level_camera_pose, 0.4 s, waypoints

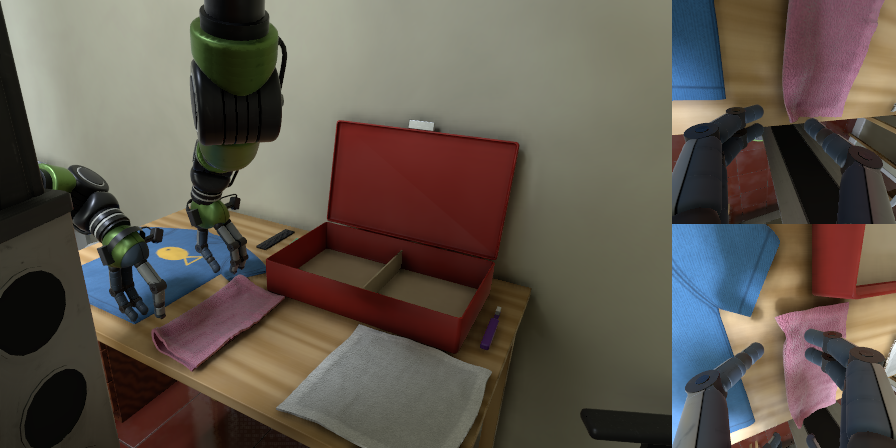R -223 464 876, 27 95 -16, 82 -31 -48, 45, tips 0 -31 146, 12 30 147, -12 31 147. L -323 464 705, 27 95 -15, 82 -31 -48, 45, tips 0 32 146, 12 -31 147, -12 -30 147. Base. Camera 527, 1 39 92, 100 -2 0
R444616469527595484582469452045t500500500i500500500m500500500 L419616426527595485582469452045t500500500i500500500m500500500 B500500500

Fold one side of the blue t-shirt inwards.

R442603471512599493586486450045 L417603428512599493586486450045
